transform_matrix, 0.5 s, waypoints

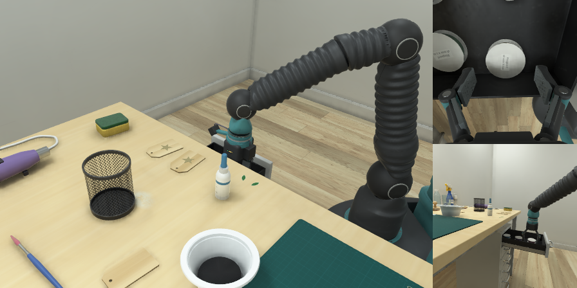R 514 0 56, 0 0 -100, -71 -71 0, 80. Camera 639 811 695, -7 -84 -54, -100 6 3
matrix: 0.706 -0.708 0.005 0.514 -0.708 -0.706 -0.003 0.000 0.006 -0.001 -1.000 0.056; gripper: 0.080

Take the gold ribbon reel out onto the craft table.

matrix: 0.706 -0.708 0.002 0.514 -0.708 -0.706 -0.002 -0.001 0.003 0.000 -1.000 0.013; gripper: 0.048
